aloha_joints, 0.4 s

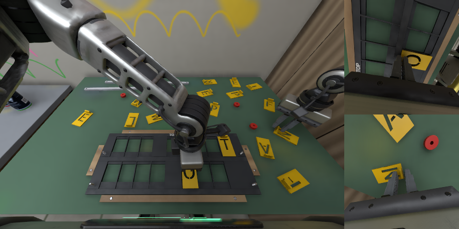R joints 114 83 -125 108 -91 79 -112, 369 -419 27, 0 0 -100, 70 71 0, 18. L joints 112 -1 -115 119 -80 53 22, 241 -51 26, -5 -8 -100, -100 0 5, 4. Torso joints 387. Base. Head 0 50. Camera 117 0 396, 65 0 -76, 0 -100 0
[1.957, -0.019, -2.009, 2.084, -1.391, 0.917, 0.389, 0.04, 1.993, 1.450, -2.183, 1.881, -1.581, 1.371, -1.947, 0.16, 0.387, 0.000, 0.000, 0.000, -0.001, 0.868]

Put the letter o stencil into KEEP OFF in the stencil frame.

[1.975, -0.068, -2.015, 2.066, -1.389, 0.956, 0.416, 0.00, 1.977, 1.444, -2.189, 1.878, -1.587, 1.349, -1.944, 0.16, 0.387, 0.000, 0.000, 0.000, -0.002, 0.868]
